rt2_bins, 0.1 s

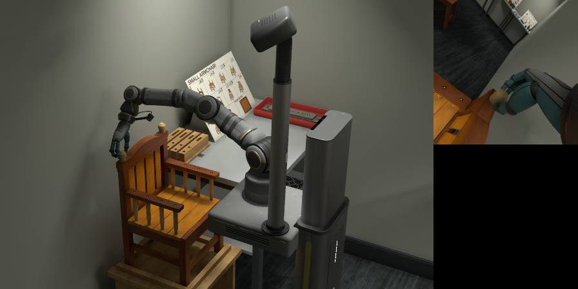R 610 64 526, 0 -1 -100, 6 100 -1, 30, tips 13 18 105, 18 60 105, 3 61 105. Base. Camera -811 1865 1782, 43 -77 -47, -87 -49 0

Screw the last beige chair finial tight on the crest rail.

0 128 128 128 128 128 128 165 128 130 128 128 126 128 128 126 128 128 128 128
